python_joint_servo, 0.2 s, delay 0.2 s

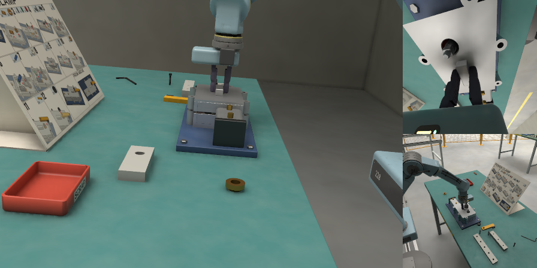R joints 34 33 25 103 -33 55 -105, 543 -140 93, 0 0 -100, -100 -1 0, 17. Torso joints 506. Base. Camera 571 902 317, 1 -95 -31, -100 -4 8
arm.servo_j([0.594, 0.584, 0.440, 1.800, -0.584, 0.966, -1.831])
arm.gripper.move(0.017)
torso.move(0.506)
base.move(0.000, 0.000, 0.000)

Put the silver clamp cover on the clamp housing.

arm.servo_j([0.594, 0.586, 0.439, 1.806, -0.585, 0.953, -1.824])
arm.gripper.move(0.008)
